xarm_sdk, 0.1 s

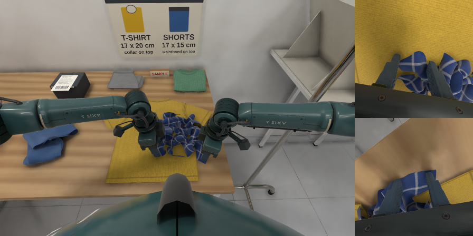R 419 -99 795, 5 12 -99, -95 31 -1, 40. L 434 71 802, 1 -16 -99, 100 1 0, 46. Base. Head 0 48. Camera 108 0 1316, 67 0 -74, 0 -100 0
right.set_servo_cartesian([419.0, -99.0, 794.6, -179.4, 7.7, -107.7])
right.set_gripper_position(306)
left.set_servo_cartesian([433.9, 70.6, 801.7, 179.8, 9.4, 90.6])
left.set_gripper_position(354)
base.move(0.0, 0.0, 0.0)
head.move(-0.1, 48.0)

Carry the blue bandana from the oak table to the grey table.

right.set_servo_cartesian([419.0, -98.9, 791.6, -179.4, 7.7, -107.8])
left.set_servo_cartesian([433.9, 69.6, 798.7, 179.7, 9.4, 90.6])
